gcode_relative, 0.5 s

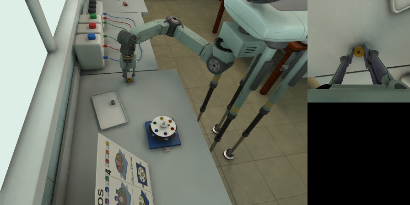R 717 -67 841, 0 0 -100, 98 -18 0, 29. Base. Camera 764 739 1541, -16 -65 -75, -98 18 6

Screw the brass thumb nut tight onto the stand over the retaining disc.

G91 G1 X-6.9 Y22.6 Z35.4 A0.1 B0.0 C5.3 S22.8
